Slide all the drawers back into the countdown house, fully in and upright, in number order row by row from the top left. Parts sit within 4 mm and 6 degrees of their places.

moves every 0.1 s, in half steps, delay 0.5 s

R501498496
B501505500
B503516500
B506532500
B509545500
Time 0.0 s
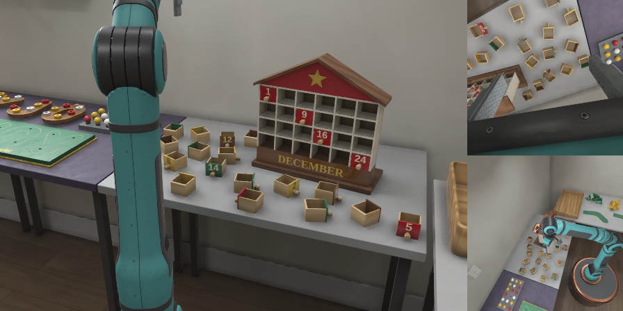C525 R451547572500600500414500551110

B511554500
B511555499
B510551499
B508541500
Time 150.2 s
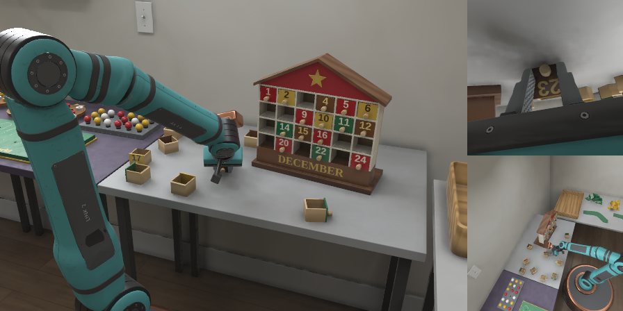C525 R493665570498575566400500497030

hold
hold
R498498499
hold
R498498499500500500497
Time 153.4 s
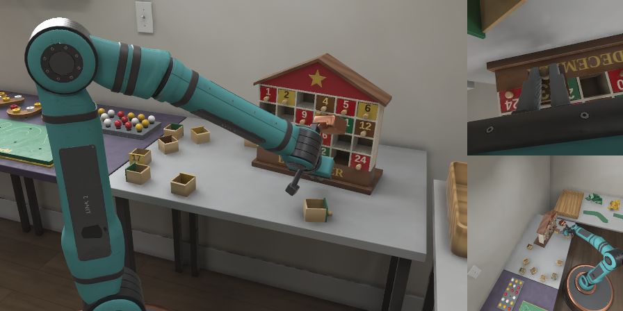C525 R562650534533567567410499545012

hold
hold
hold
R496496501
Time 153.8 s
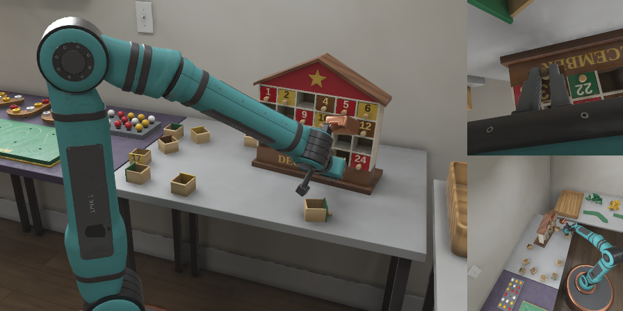C525 R567649533536566566412500547012

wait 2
R498498499
hold
R502498507
R510498522
R518498537
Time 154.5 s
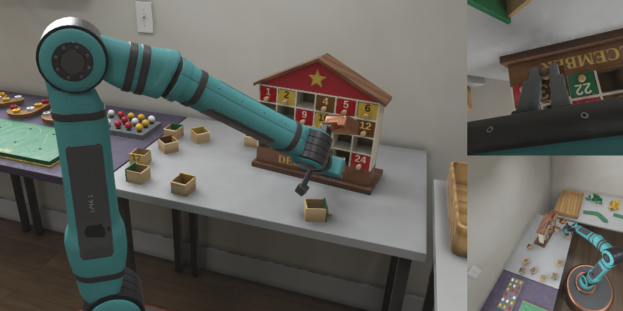C525 R567649533536566566412500547012

R524498550
R525494552506500496500
R523488547516500490500
R519488540523500488500
R516490535525500487500
R515492532523500488500
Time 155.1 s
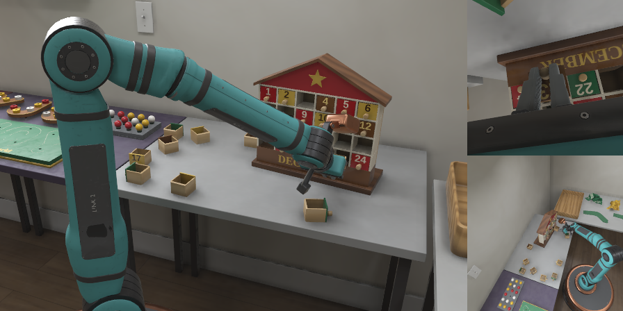C525 R569649536536566566412500547012

R512494527518500489500
R510496520515500492500
R508496515511500493500
R503496509508500496500
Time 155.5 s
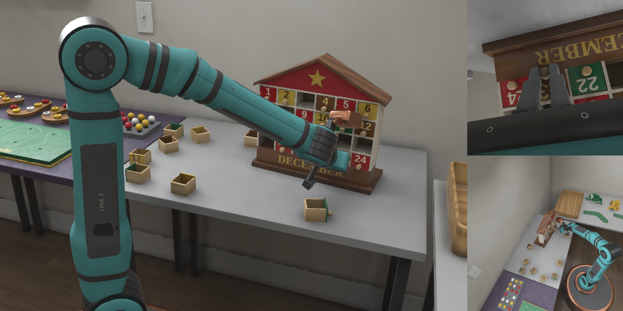C525 R574648545538560571412500547013

R500496506
R499498504503500499517
hold
R498498499500500500500
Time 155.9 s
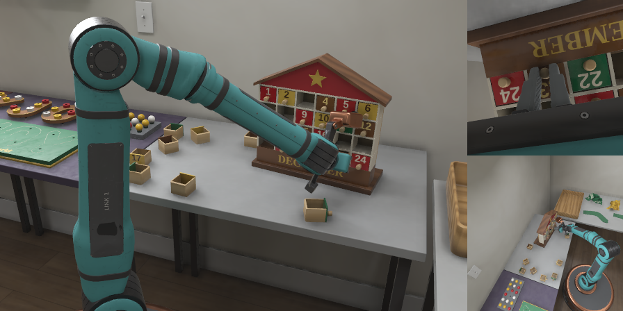C525 R577648551542547578412500547013

hold
hold
hold
R485492482
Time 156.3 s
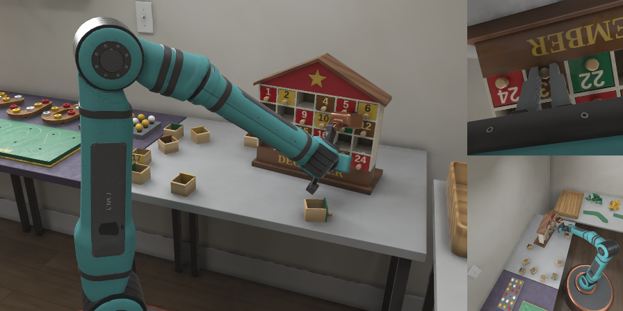C525 R577648552543544579412500548030

R469486467497500501500
R440468464492502504500
R414452479487504506500
R394438502482506509500
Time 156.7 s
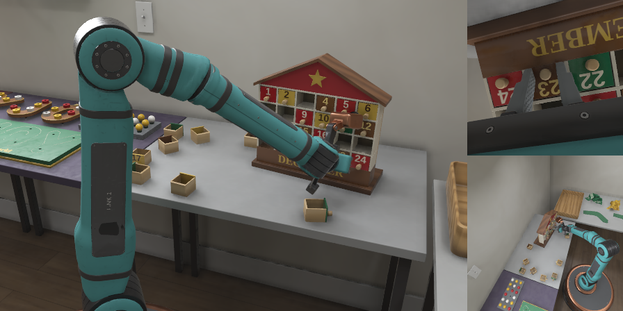C525 R577648552542545579412500547030

R387434518480508510540
R390434530480510510500
R395438534482510511500
R399442535484510510500
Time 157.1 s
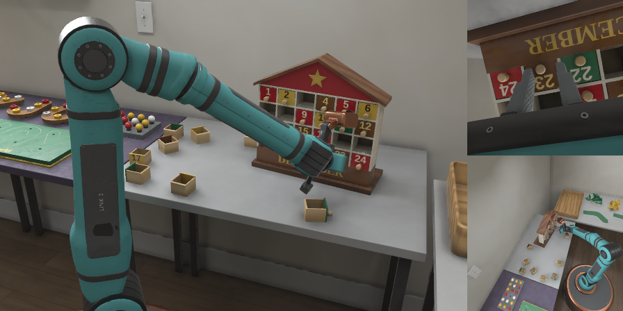C525 R571645547542547577412500548030

R402446536486510510500
R406450539486512510500
R408454544486514510500
R413460550486516510500
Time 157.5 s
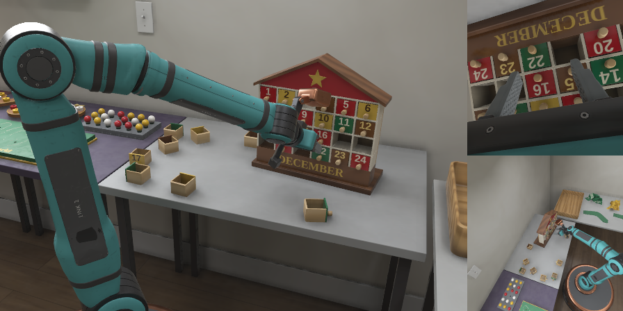C525 R551633551543559569415500553070

R415462557488520511500
R419466569488524513500
R426470581487528515500
R435476599484534518500
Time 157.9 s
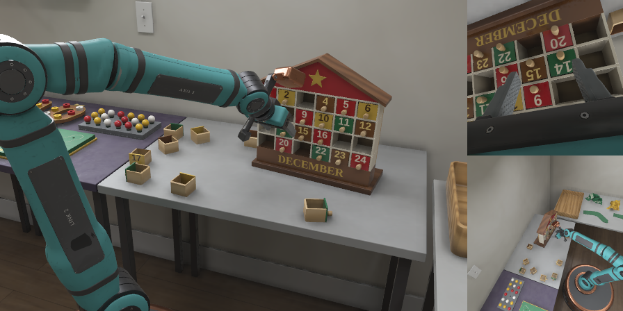C525 R531623559543569558419500559070

R445482615485538520500
R461492628485542520500
R478502634487546521500
R497514635489548522500
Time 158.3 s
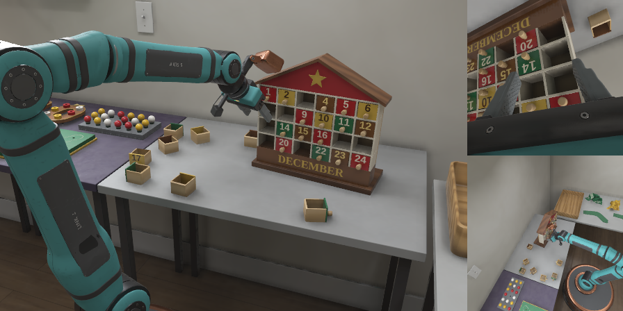C525 R516617571545576546429500570070

R510526633491550522500
R521542624493554523500
R525558611495558523500
R526574588497564524500
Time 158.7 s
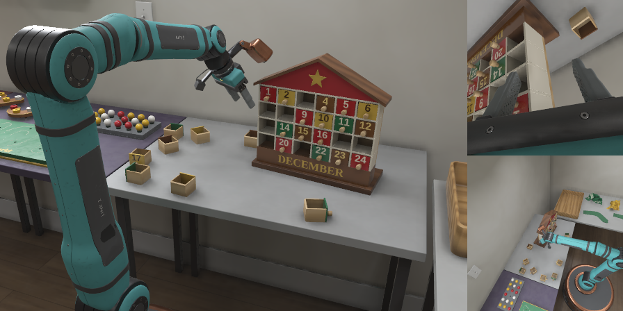C525 R509615591545585529446500584070

R524586564499568523500
R518594542502568521500
R513594525504566520500
R508576513503554516500
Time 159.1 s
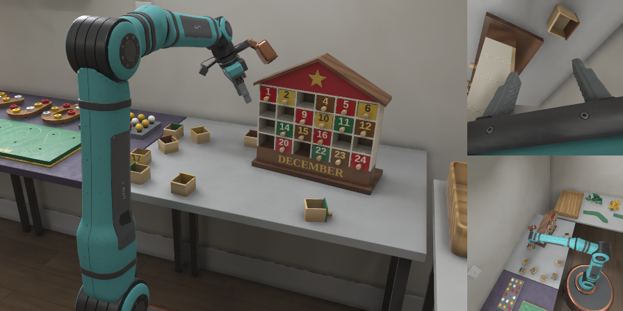C525 R511622617537593507481500598070

R507556504503540511500
R503530499503522505500
R501512498501510503500
hold
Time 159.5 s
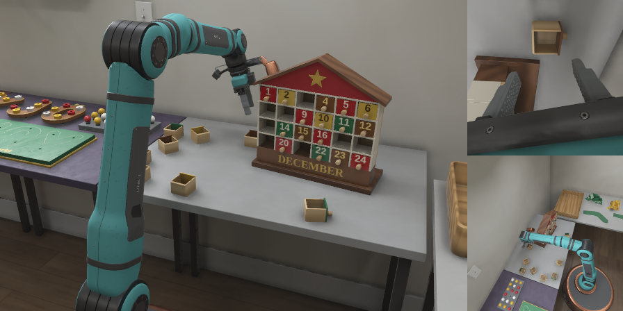C525 R515639627524597494524500597070

hold
hold
hold
hold
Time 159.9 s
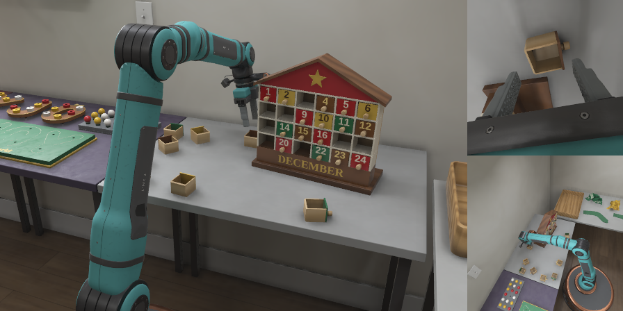C525 R516647628518598492542500591070

R501496496
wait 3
R503516497500498500500
R506532496500496500500
R508548494500494500500
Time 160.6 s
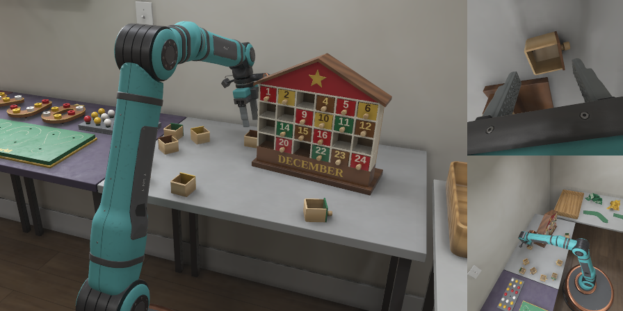C525 R516647628517598492542500591070

R508550494
R508546494
R506536496
R503524497
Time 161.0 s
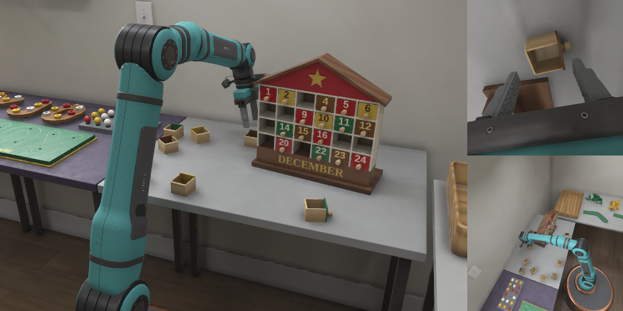C525 R516650628518598492541500591070

R501514496
hold
R501500498
hold
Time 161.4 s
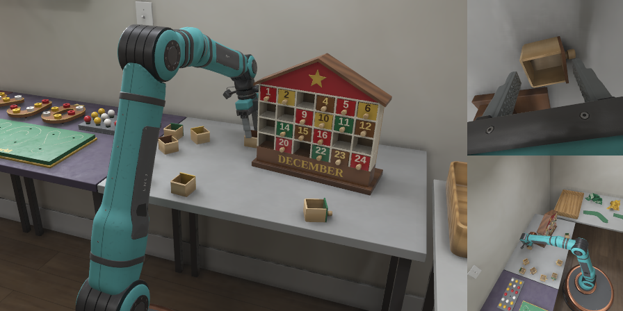C525 R518659627518598492539500592070

R500498500502498501480
hold
hold
hold
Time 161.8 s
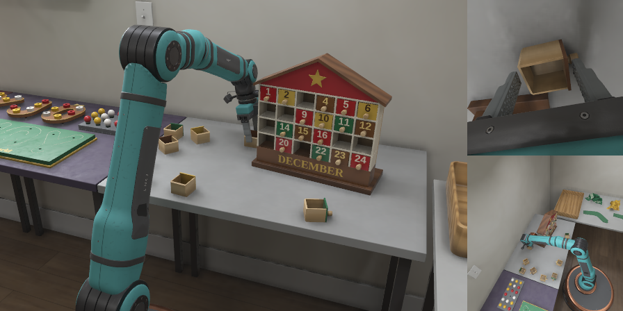C525 R518661627518598492539500592070

hold
R499496497500500500494
hold
hold
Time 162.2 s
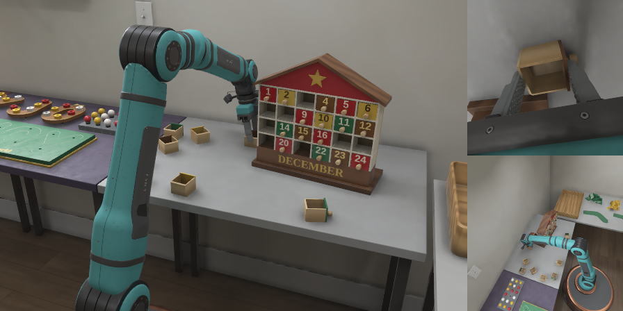C525 R518661627517598493538500592055

R499476497500498500500
R499458497500492500500
R495450496500474500500
R490460493500456500500
R485476487500440500500
R479486479502430501500
R472492468502426501500
R464496455501424503500
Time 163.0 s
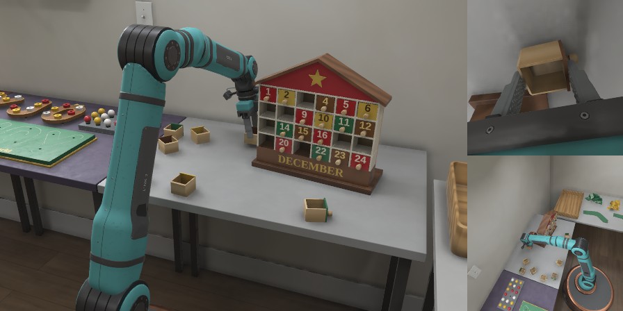C525 R518655627518598494533500594055

R455496437500424500500
R449496423500424500500
R443496415500424500500
R444496413500424500500
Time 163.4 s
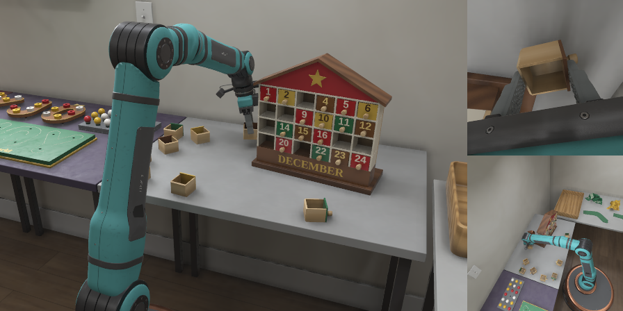C525 R515653624519598500498500600055

R447498410500426500500
R454500401500426500500
R459502390502428501500
R466506388502432501500
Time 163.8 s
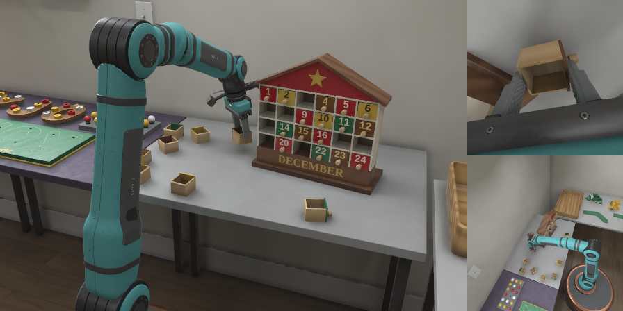C525 R507652613516598509451500587055

R474520404500446500500
R483534427500462500500
R490540459500478500500
R495534482500490500515
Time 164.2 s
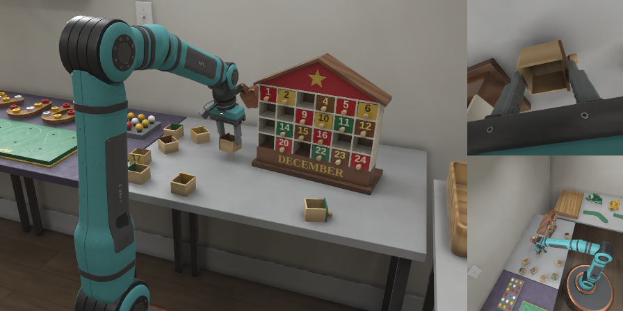C525 R497653594510598516413500550055

R497520495
hold
hold
hold
